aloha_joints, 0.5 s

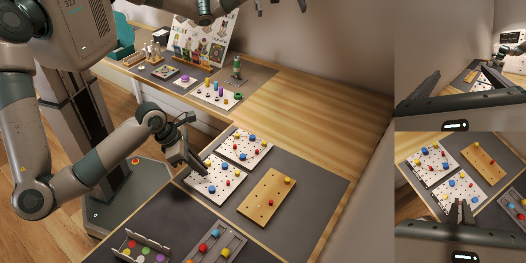R joints 23 35 -39 124 -149 88 28, 558 -169 59, 44 20 -88, 41 -91 0, 11. L joints 41 45 -9 89 115 -75 127, 677 289 404, 33 -92 -19, -94 -33 -4, 128. Torso joints 783. Camera 787 -663 719, -32 67 -67, 92 38 -7
[0.716, 0.787, -0.165, 1.559, 2.003, -1.302, 2.217, 1.00, 0.410, 0.607, -0.686, 2.157, -2.592, 1.536, 0.486, 0.08, 0.783]

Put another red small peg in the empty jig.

[0.716, 0.787, -0.165, 1.559, 2.003, -1.302, 2.217, 1.00, 0.396, 0.607, -0.690, 2.141, -2.604, 1.512, 0.479, 0.00, 0.783]
